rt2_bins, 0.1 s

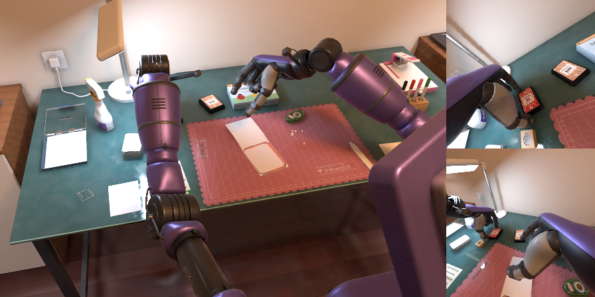R 1041 175 130, -9 62 -78, 99 14 0, 73, tips 27 14 218, 27 149 220, 11 76 130, -17 70 116, -37 68 104. L 1155 453 26, 1 -4 -100, -99 -16 0, 59, tips 26 -23 218, 26 -140 219, 11 -76 112, -18 -72 100, -38 -72 90. Camera -71 474 967, 72 -15 -68, -21 -98 -1

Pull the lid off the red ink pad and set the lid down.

0 130 128 127 131 129 128 144 128 128 128 128 128 128 128 128 128 128 128 128 128 128 128 128 128 131 128 128 128 187 128 128 128 128 128 128 128 128 128 128 128 128 128 128 128
